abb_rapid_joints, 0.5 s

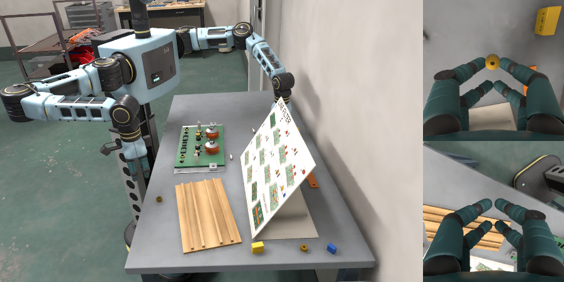R joints 87 108 -90 134 -92 87 62, 301 -400 150, 0 0 -100, -81 59 1, 3, tips 19 -9 131, 19 9 131, -19 9 131, -19 -10 131. L joints 97 27 -125 70 -72 63 51, 564 193 53, 0 0 -100, 97 23 0, 15, tips 19 14 131, 19 -17 131, -19 -8 129, -19 8 129. Torso joints 749. Base. Camera 882 -922 713, -44 73 -53, 87 48 -6
T_ROB_R: MoveAbsJ [86.7,107.9,-90.5,133.6,-91.6,86.7,62.0], vmax, fine, tool0;
T_ROB_R: g_MoveTo 2.6;
T_ROB_R: Set_thumb [18.7,-9.3,130.9];
T_ROB_R: Set_index [18.6,9.4,131.3];
T_ROB_R: Set_middle [-18.6,9.1,131.1];
T_ROB_R: Set_ring [-18.6,-9.7,131.0];
T_ROB_L: MoveAbsJ [97.4,26.6,-125.0,70.3,-71.7,63.0,50.5], vmax, fine, tool0;
T_ROB_L: g_MoveTo 15.2;
T_ROB_L: Set_thumb [18.7,14.3,131.0];
T_ROB_L: Set_index [18.6,-17.2,131.3];
T_ROB_L: Set_middle [-18.6,-8.0,128.6];
T_ROB_L: Set_ring [-18.6,7.7,128.6];
Set_torso [749.1];
Set_base [0.0,0.0,0.0];

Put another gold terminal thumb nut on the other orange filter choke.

T_ROB_R: MoveAbsJ [86.7,107.8,-90.5,133.5,-91.6,86.7,62.1], vmax, fine, tool0;
T_ROB_R: g_MoveTo 2.9;
T_ROB_R: Set_thumb [18.7,-9.5,131.0];
T_ROB_R: Set_index [18.6,10.0,130.7];
T_ROB_R: Set_middle [-18.6,9.3,131.0];
T_ROB_R: Set_ring [-18.6,-9.4,130.9];
T_ROB_L: MoveAbsJ [108.2,26.6,-125.6,104.5,-79.3,60.5,76.3], vmax, fine, tool0;
T_ROB_L: g_MoveTo 0.6;
T_ROB_L: Set_thumb [18.7,3.9,127.0];
T_ROB_L: Set_index [18.6,0.3,124.1];
T_ROB_L: Set_middle [-18.6,1.2,124.0];
T_ROB_L: Set_ring [-18.6,-1.5,124.0];
Set_base [0.2,0.0,0.0];
